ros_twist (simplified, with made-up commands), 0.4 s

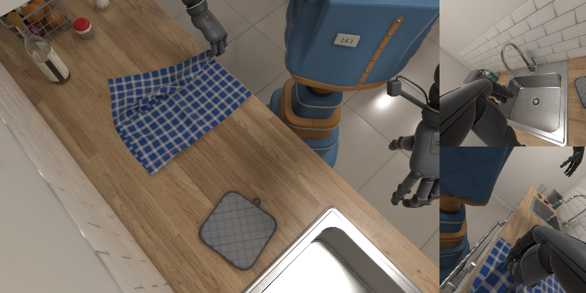R 80 -436 135, 1 1 -100, 71 71 2, 0, tips 15 47 120, 24 56 124, 6 57 124, -13 52 121. L 563 -27 365, 1 0 -100, -100 0 -1, 96, tips 17 13 122, 29 -105 124, 6 -107 125, -18 -107 121. Camera 784 -379 990, -38 -2 -92, -6 100 0

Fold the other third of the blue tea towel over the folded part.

right_twist: {linear: {x: 0.121, y: 0.129, z: -0.084}, angular: {x: 0.27, y: 0.02, z: 0.10}}
right_gripper: {position: 0.000}
right_thumb: {thumb_x: 0.000, thumb_y: 0.000, thumb_z: 0.000}
right_index: {index_x: 0.000, index_y: 0.000, index_z: 0.000}
right_middle: {middle_x: 0.000, middle_y: 0.000, middle_z: 0.000}
right_ring: {ring_x: 0.000, ring_y: -0.003, ring_z: 0.000}
left_twist: {linear: {x: 0.001, y: -0.001, z: 0.000}, angular: {x: 0.00, y: 0.00, z: 0.00}}
left_gripper: {position: 0.096}
left_thumb: {thumb_x: 0.000, thumb_y: 0.000, thumb_z: 0.000}
left_index: {index_x: 0.000, index_y: 0.000, index_z: 0.000}
left_middle: {middle_x: 0.000, middle_y: 0.000, middle_z: 0.000}
left_ring: {ring_x: 0.000, ring_y: 0.000, ring_z: 0.000}
